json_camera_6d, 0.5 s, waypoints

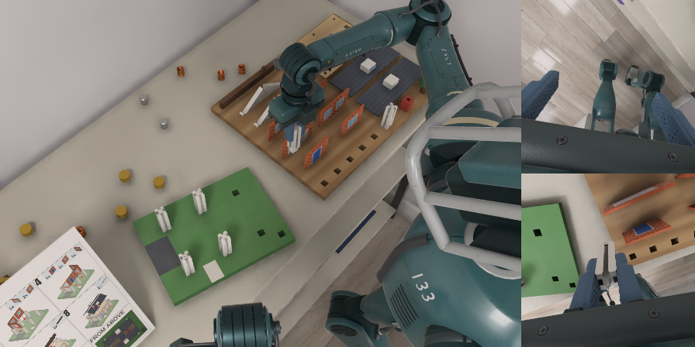R 74 -89 1174, 1 54 84, 81 -50 32, 19. L -20 299 820, 0 54 84, 18 -83 53, 110. Base. Camera 1114, 0 -54 -84
{"right": {"position": [0.074, -0.089, 1.174], "rotation": [-0.592, -0.674, 0.443, 0.806, -0.500, 0.316], "gripper": 0.019}, "left": {"position": [-0.020, 0.299, 0.820], "rotation": [-0.983, -0.154, 0.097, 0.182, -0.829, 0.529], "gripper": 0.110}, "base": [0.000, 0.000, 0.000]}

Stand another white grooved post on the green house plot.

{"right": {"position": [-0.028, -0.025, 1.185], "rotation": [-0.525, -0.714, 0.462, 0.851, -0.441, 0.286], "gripper": 0.000}, "left": {"position": [-0.020, 0.299, 0.820], "rotation": [-0.983, -0.154, 0.097, 0.182, -0.830, 0.528], "gripper": 0.110}, "base": [0.000, 0.000, 0.000]}
